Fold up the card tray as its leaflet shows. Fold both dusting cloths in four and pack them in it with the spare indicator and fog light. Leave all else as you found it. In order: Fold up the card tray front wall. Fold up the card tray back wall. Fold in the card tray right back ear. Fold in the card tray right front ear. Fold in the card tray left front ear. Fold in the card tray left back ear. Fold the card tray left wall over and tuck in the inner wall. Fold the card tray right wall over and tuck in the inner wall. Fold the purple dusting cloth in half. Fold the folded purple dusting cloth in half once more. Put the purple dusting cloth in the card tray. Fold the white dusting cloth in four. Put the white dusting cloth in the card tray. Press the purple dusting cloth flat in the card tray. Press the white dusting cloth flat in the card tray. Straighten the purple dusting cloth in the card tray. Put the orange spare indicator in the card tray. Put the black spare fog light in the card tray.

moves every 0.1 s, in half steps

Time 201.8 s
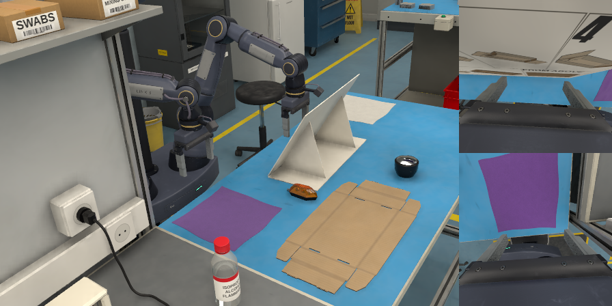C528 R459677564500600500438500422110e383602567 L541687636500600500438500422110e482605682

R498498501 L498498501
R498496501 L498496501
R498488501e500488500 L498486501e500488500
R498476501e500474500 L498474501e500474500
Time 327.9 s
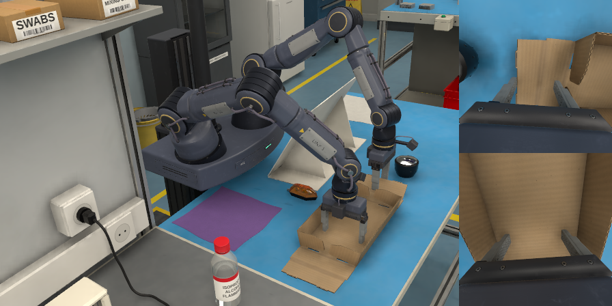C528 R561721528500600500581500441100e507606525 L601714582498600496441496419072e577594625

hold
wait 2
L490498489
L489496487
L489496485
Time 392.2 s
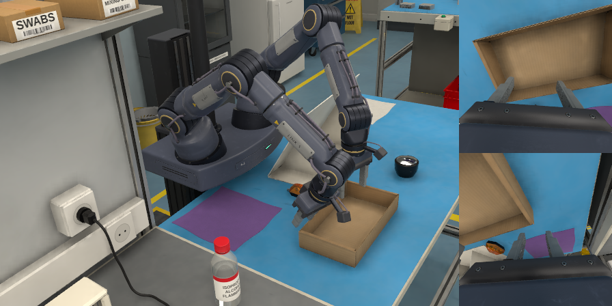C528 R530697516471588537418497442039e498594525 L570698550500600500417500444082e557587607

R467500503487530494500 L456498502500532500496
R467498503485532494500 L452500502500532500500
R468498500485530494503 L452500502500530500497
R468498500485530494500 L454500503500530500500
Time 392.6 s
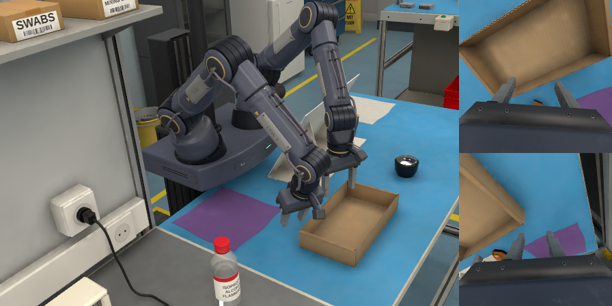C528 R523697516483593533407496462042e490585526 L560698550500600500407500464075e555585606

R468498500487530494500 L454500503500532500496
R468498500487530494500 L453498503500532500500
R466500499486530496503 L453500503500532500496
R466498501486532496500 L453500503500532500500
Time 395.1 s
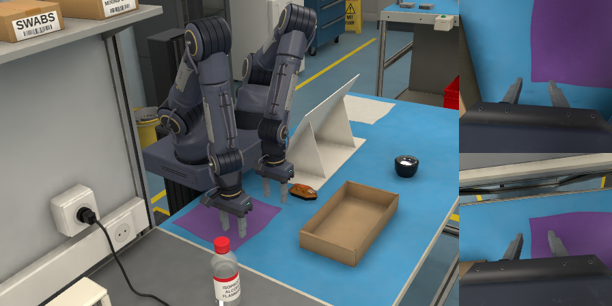C528 R484710525501600501421500562049e479573532 L516710564500600500422500562050e539584598

R498498505498500501500 B472500500
B457500500
B450500500
L501500502500500500500 B451500501
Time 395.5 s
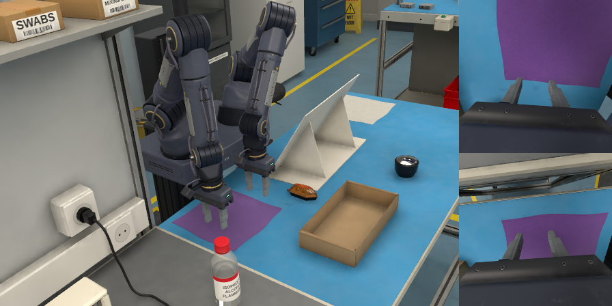C528 R469710537501600500421500562049e467573543 L501710576500600500422500562050e526584608

R504500499 L504502499 B460500501
B474500500
hold
hold
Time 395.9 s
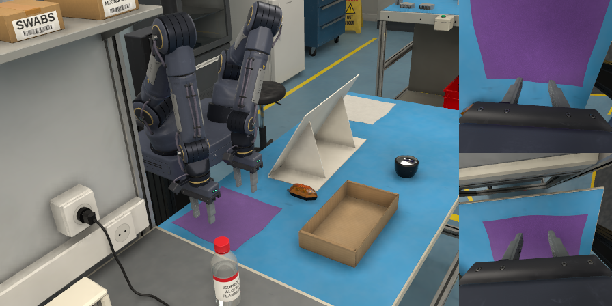C528 R462710543501600500421500562049e458573550 L494710582500600500422500562050e517584615

hold
hold
hold
hold
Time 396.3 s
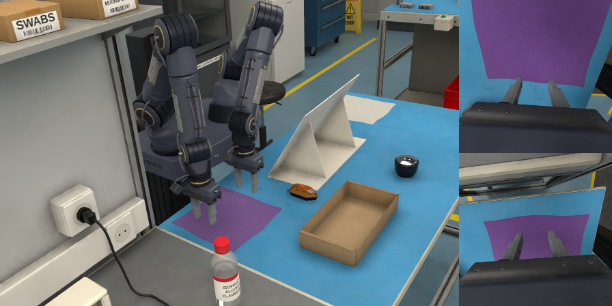C528 R463710542501600500421500562049e458573550 L495710581500600500422500562050e517584615

hold
hold
R499502503 L499502503
R499508503 L499508503
R499516503 L498516501
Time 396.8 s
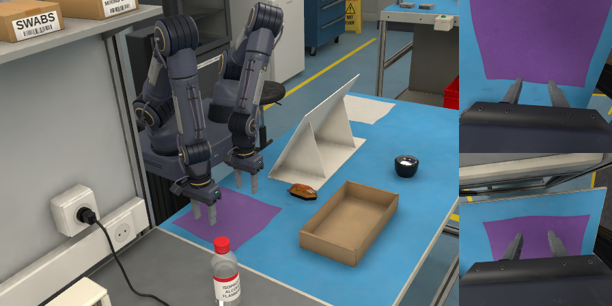C528 R463711542501600500421500562049e459574549 L494711581499600500422500562050e517585614

R500522500 L498522501
R500524500 L498524501
R498526501 L496526501
R498526501498502501500 L498526501
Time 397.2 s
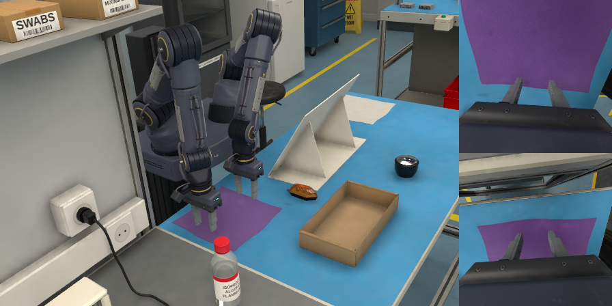C528 R463716542501600501421500562049e461579544 L494716581499600500422499562050e516588611

R498524501 L498524501
R501518502 L498516501
R499510503 L496510501
R501504502 L499504503
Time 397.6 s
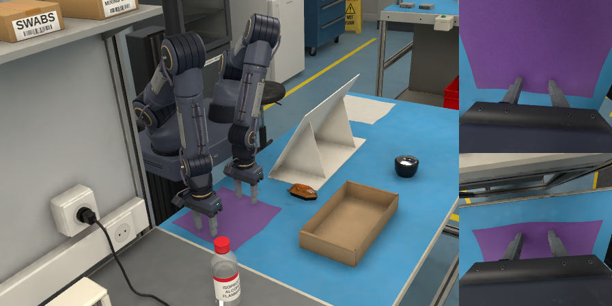C528 R463720542500600500422500562049e463583541 L494720581499600500422500562050e514591608

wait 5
R499498503 L499498503
hold
hold
hold
hold
R501500502 L501502504
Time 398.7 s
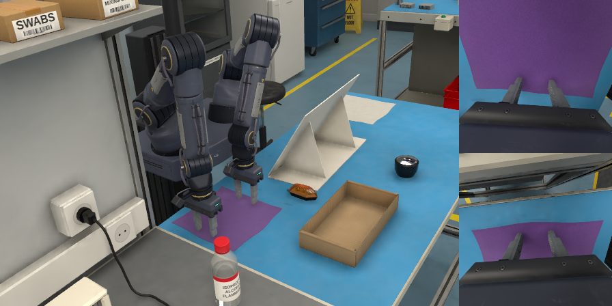C528 R463721542500600500422500562049e463584541 L494720581499600500422500562050e514591608

R501502502 L501504504
R499504503 L499504503
R499504503 L499504503
R499504503 L499504503
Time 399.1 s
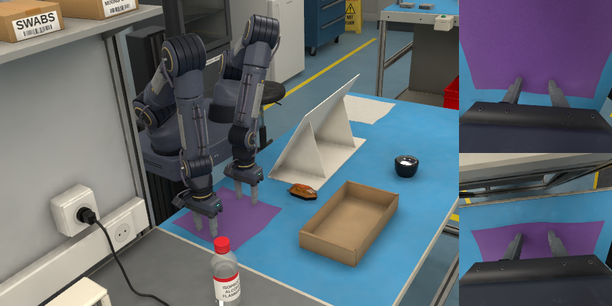C528 R463721542500600500422500562049e463584540 L494721581500600500422500562050e514592608

L499506503
L499504503500500500500
R499502503
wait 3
R499502503500500500495 L499504503500500500493
hold
hold
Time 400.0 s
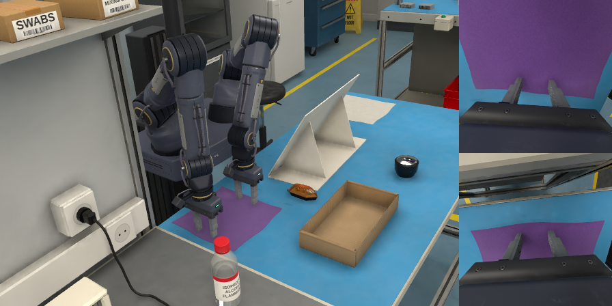C528 R463721542500600500422500562049e463584540 L494721581500600500422500562050e513592608

L499504503498500501504
R499504503
L501502502500500500500
R499502503500500500493 L501504502500500500494
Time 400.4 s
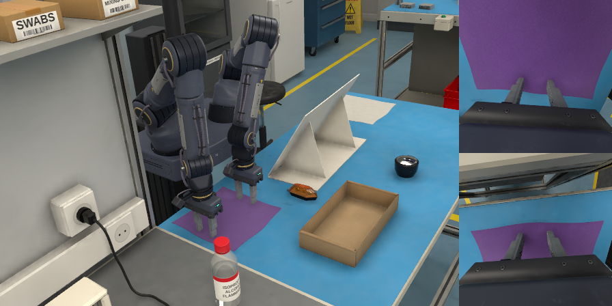C528 R463721542500600500422500562045e463584540 L494721581500600500422500562044e513592608

hold
L501504502500500500493
L501504502500500500504
hold
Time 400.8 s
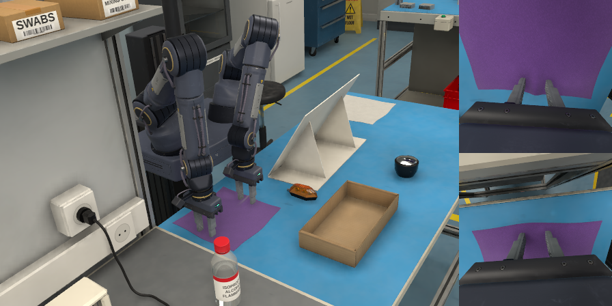C528 R463721542500600500422500562038e463584540 L494721581500600500422500562038e513592608

hold
R501504502500500500494 L501504502500500500493
hold
R501502502500498500494
L501502502498500501504
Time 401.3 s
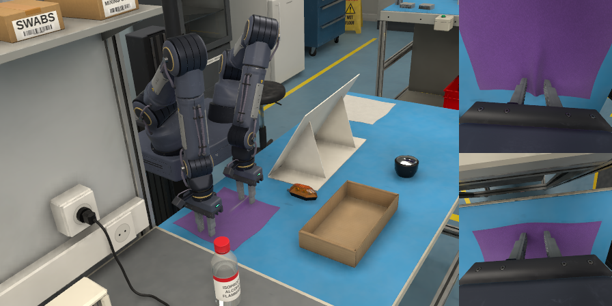C528 R463721542500600500422500562033e464584541 L494721581500600500422500562032e513592608

R499502503500500500500 L499504503
L499504503500500500500
R499504503500500500493 L499504503500500500494
hold
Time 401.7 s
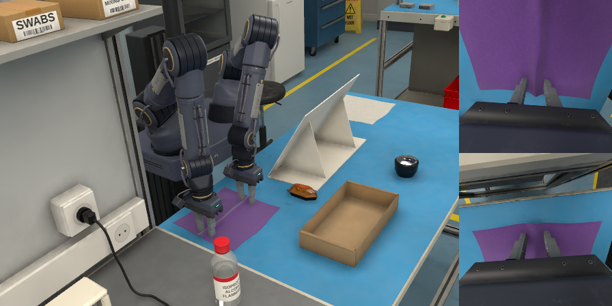C528 R463721542500600500422500562033e464584540 L494721581500600500421500562032e513592608

R499502503
hold
hold
hold
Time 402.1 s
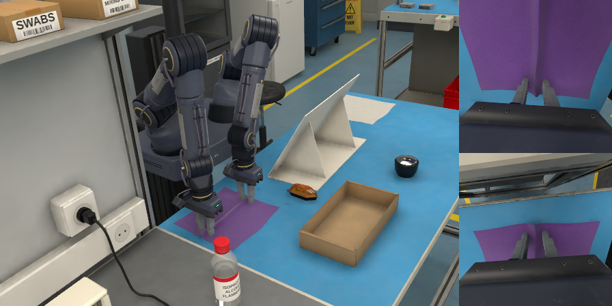C528 R463721542500600500422500562027e464584541 L494721581500600500421500562027e513592608

R499504503500500500493 L501504502500500500493
hold
R499502503
hold
R499504503500500500494 L501504502500500500493
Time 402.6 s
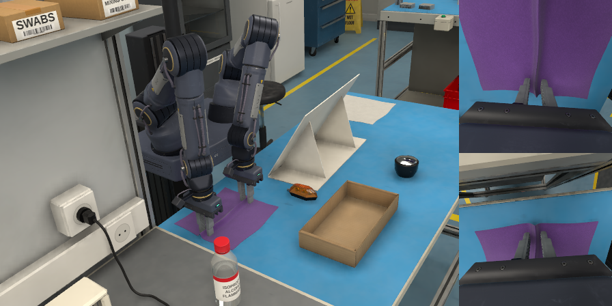C528 R463721542500600500422500562015e463584540 L494721581500600500421500562015e513592608

hold
R499502503
hold
R499502503500500500493 L501504504500500500493
R499504503500500500493 L501504504500500500493
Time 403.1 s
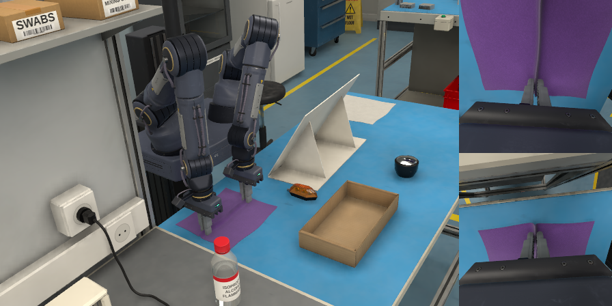C528 R463721542500600500422500562006e463584540 L494721581500600500421500562006e513592608

R501504502500500500495
R501502502 L499504504500500500495
hold
hold
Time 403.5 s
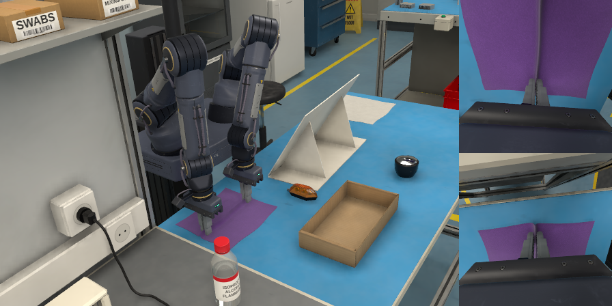C528 R463721542500600500422500562004e464584541 L494721581500600500421500562002e513592608

hold
hold
R501504502
hold
hold
R501502502
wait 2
R501498502 L501500504
R501492502 L501494504
R499482503 L501484502
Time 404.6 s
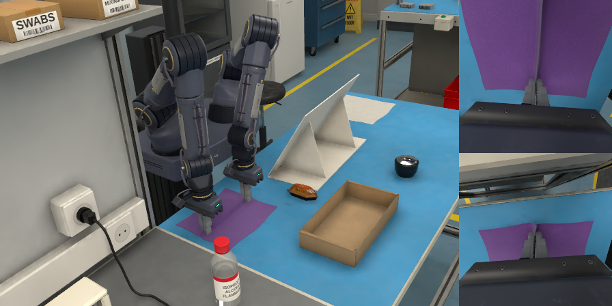C528 R463721542500600500422500562003e463584541 L494721581500600500421500562002e513591608

R499470503 L499472503
R499464503 L499464504
R499460503 L499460503
R499458503 L501458502
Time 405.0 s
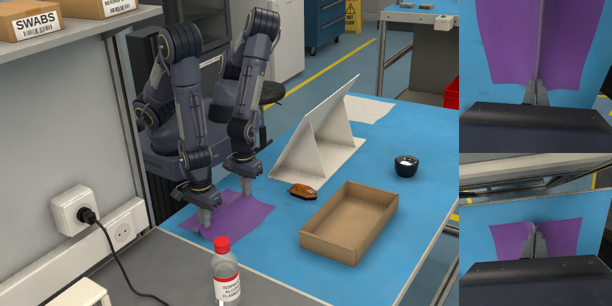C528 R463714542500600500422500562003e461577547 L494714581500600500421500562002e515587612

R499458503 L501458502
R499458503 L499458503
R499458503 L499456503
R499458503 L501458504
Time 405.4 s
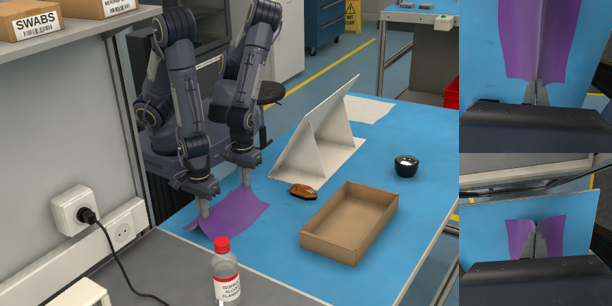C528 R462706542500600500422500562003e457569555 L494706581500600500421500562002e517581617

R501458502 L501458504
R501458502 L501458502
R499460503 L501458502
R499462503 L501464502
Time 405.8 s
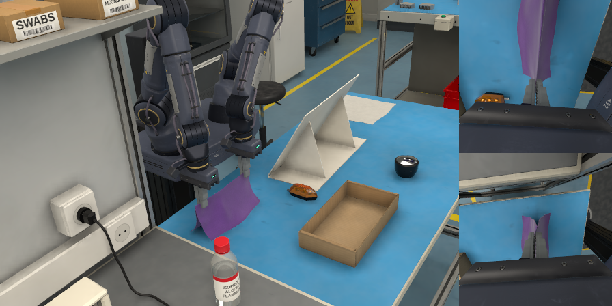C528 R462696542500600500422500562003e452563564 L494696581500600500421500562002e519576623

R500468500 L499468503
R500476500 L499476503
R498486501 L501486502
R499492503 L501494502
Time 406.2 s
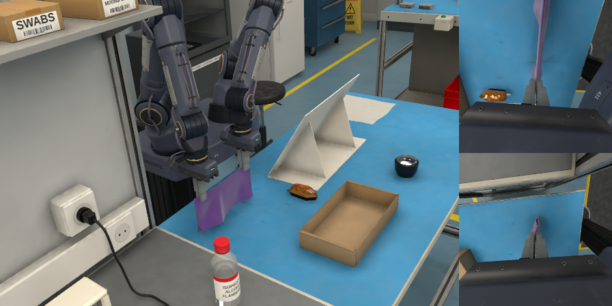C528 R462691542500600500422500562003e449560568 L494691581500600500421500562002e519574626

hold
hold
hold
hold
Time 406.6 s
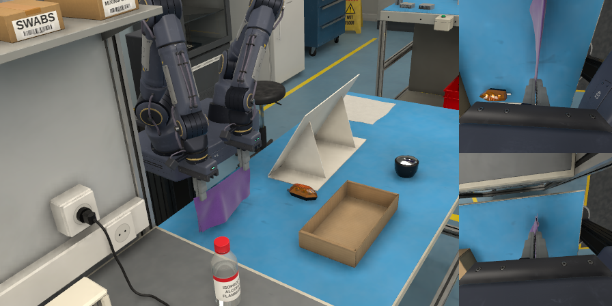C528 R462691542500600500422500562003e448560569 L494691581500600500421500562002e519574626

hold
hold
hold
hold
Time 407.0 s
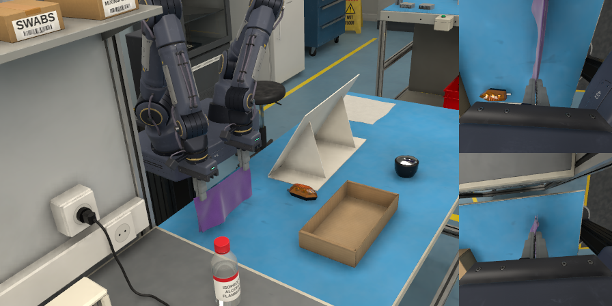C528 R462691542500600500422500562003e449560569 L494691581500600500421500562002e519574626

hold
hold
hold
hold
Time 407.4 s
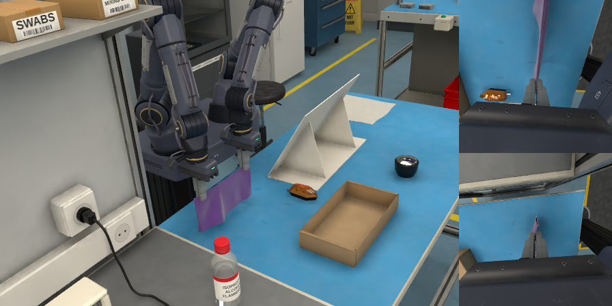C528 R462691542500600500422500562003e449560569 L494691581500600500421500562002e519574626

hold
hold
hold
hold
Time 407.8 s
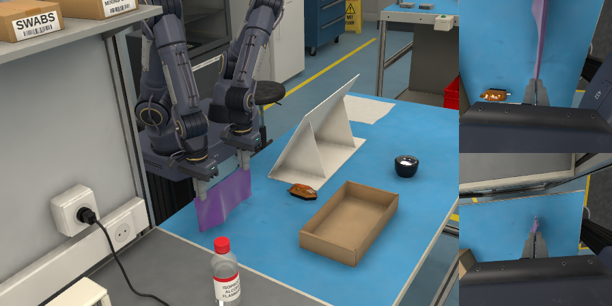C528 R462691542500600500422500562003e449560569 L494691581500600500421500562002e519574626

hold
hold
R502500499 L501500502
R504502499 L504502499
R507504496 L509504495
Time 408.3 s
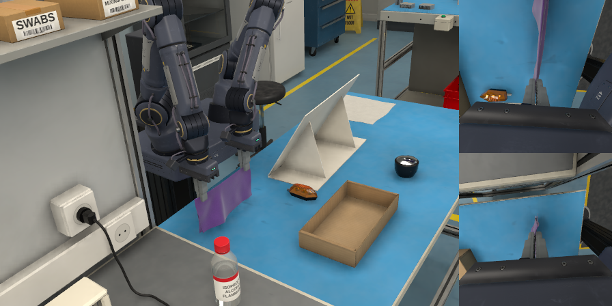C528 R463691541500600500422500562003e449560568 L494691581500600500422500562002e519574626

R510508492 L513508494
R516510490 L516510490
R519512487 L519512487
R522512484 L523514486
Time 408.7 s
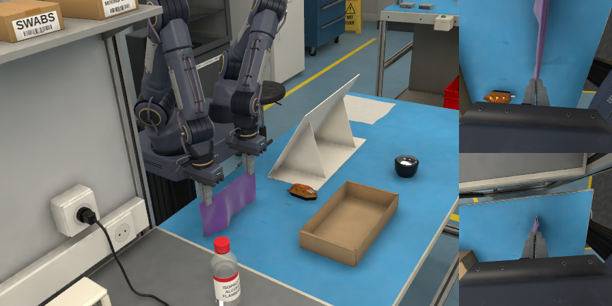C528 R466694539500600500422500562003e453562566 L498694578500600500422500562002e521577624

R522512484 L523514486
R522512484 L522512484
R522512484 L523512486
R522510484 L522512484
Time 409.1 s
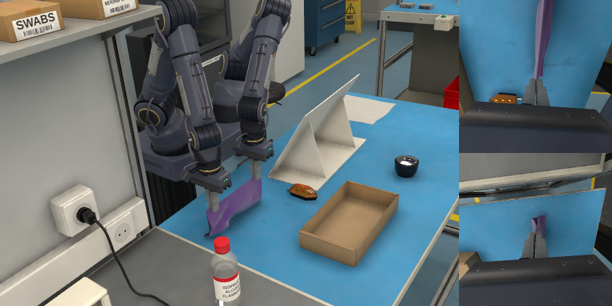C528 R471697535500600500422500562003e458566562 L503697574500600500421500562002e524580622

R520512485 L521512487
R520514485 L521514487
R519516487 L521516487
R519516487 L521518487
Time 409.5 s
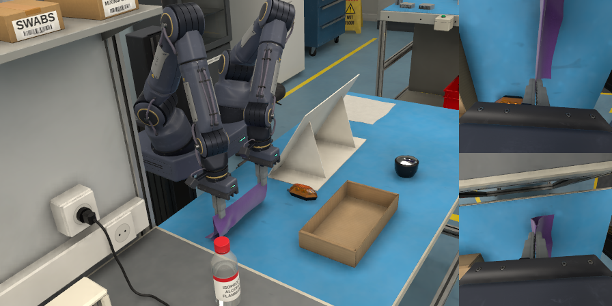C528 R475700531500600500422500562003e462569559 L507700571500600500422500562002e526583620

R518518485 L519518487
R518518485 L519518487
R519518487 L517520488
R517520488 L518520490
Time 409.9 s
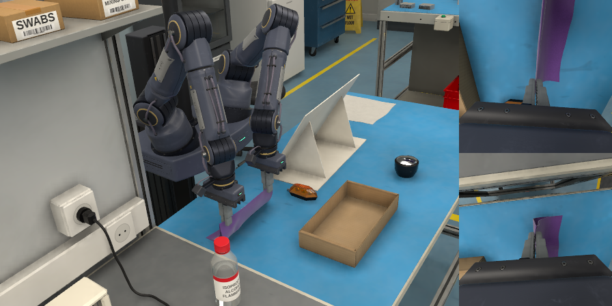C528 R480705528500600500422500562003e467573556 L511705567500600500422500562002e528588617

R515522489 L518522490
R515522489 L517522488
R514522491 L514522491
R513522489 L514522491
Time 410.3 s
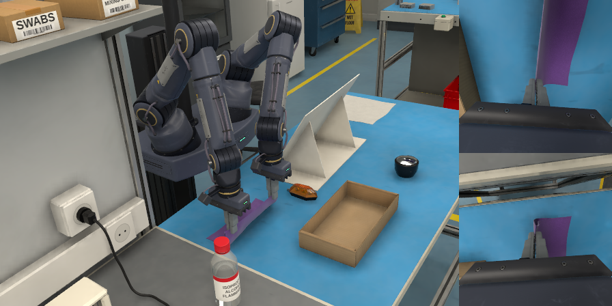C528 R483710525500600500422500562003e470578553 L515710564500600500421500562002e530592615

R514524491 L514524491
R514524491 L514526491
R512524492 L513526494
R512526492 L513526494
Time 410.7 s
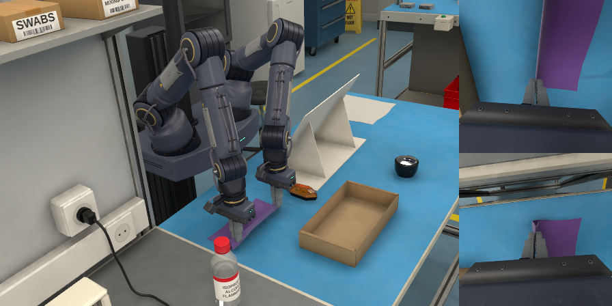C528 R486716523500600500422500562003e474583550 L518716562500600500422500562002e531597612

R510524492 L511524494
R508520493 L511520494
R509514495 L509516495
R506510498 L508510497
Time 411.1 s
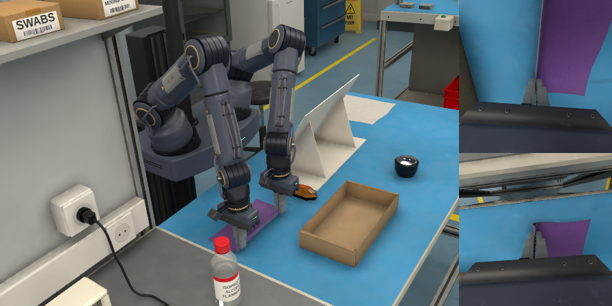C528 R489719521500600499422501562003e476587548 L520720560500600500422500562002e532601610

R503508501 L504506501
hold
R499500503 L501498502
L501498502
hold
R499500503500500500522 L501500502500500500522
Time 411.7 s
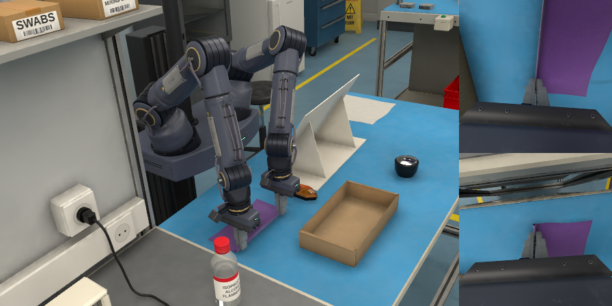C528 R489720521500600500422500562003e477588547 L520720560500600500421500562002e532602610

hold
hold
hold
hold
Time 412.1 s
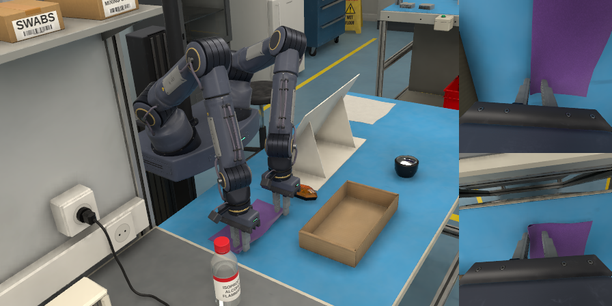C528 R488720521500600500422500562025e477588547 L520720560500600500421500562024e532602610

hold
hold
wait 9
R501498502500500500512 L501498502498500501512
R509498495 L507498496
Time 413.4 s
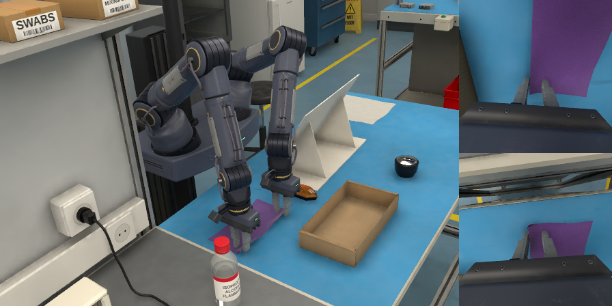C528 R489720521500600500422500562025e477588547 L520720560500600500421500562024e532602610

R515498489500500500522 L516498490500500500522
R521496487 L522498484
R523494486 L523494486
R516488490500498500500 L516488490500502500500
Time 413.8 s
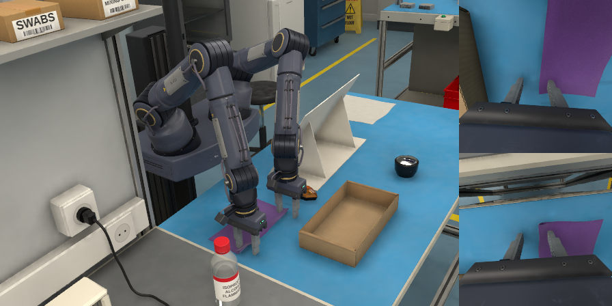C528 R493720518500600500422500562047e478590547 L524720557500600500421500562046e534604610

R505482496500496500500 L507482496500506500500
R500466500499490498500 L502470495498512501500
R500456500497484499504 L504458494498518501504
R496456508498476501500 L506456492498526501500
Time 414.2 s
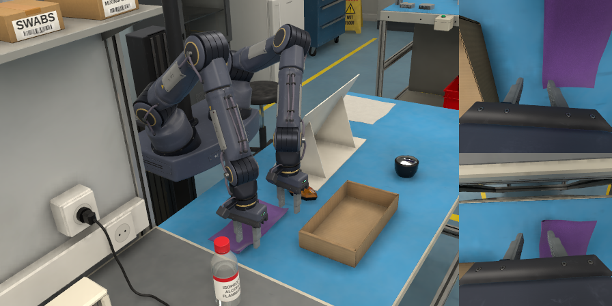C528 R494714517501600500417501556047e476585549 L526714555499600500427500568046e536602612

R493466515496470501500 L501464489499532503500
R487480519496468501500 L496478489499532503500
R484490522494466502500 L492488488498532505500
R482494523494466502500 L490496491498532505500
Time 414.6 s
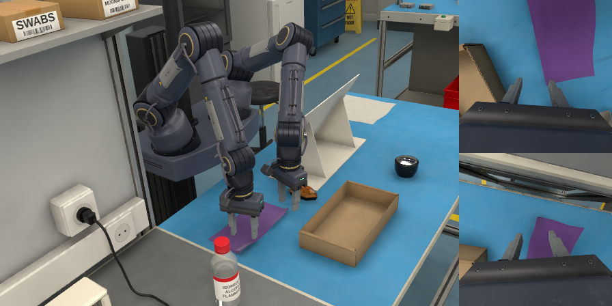C528 R491709521500600496406501533051e473580552 L525709552496600499447499585050e538602614

R482494523496466499500 L492496490498534505500
R482494523496468499500 L490494489498534505500
R482494523494468500500 L490494489498532505500
R485494524494468502500 L490494491498532505500
